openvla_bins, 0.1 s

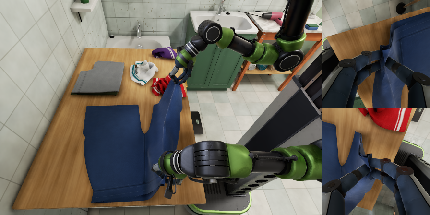R 85 -125 757, -13 62 78, 91 -24 34, 0, tips 0 -19 144, 12 -3 144, -12 -3 145. L 25 236 554, -9 62 78, -94 -30 13, 2, tips 0 21 144, 12 2 144, -12 3 145. Base. Camera 1564, 3 -62 -78

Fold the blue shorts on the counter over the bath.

120 127 125 128 129 127 0 128 128 128 128 128 128 128 128 128 124 128 127 129 128 129 0 128 128 128 128 128 128 128 128 128 128 128 128
